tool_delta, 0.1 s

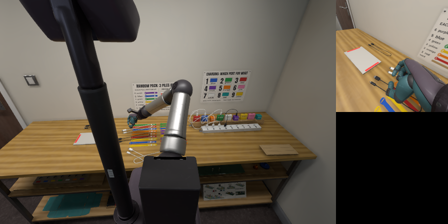R -293 686 928, -45 88 -17, -45 -6 89, 7, tips 18 31 106, 18 63 108, 6 43 74, -10 40 66, -21 39 60. Base. Camera 823, 0 52 85, 100 0 0

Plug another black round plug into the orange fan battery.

R486497554499501513501t500500500i500500500m500500500l500500500 B500500500
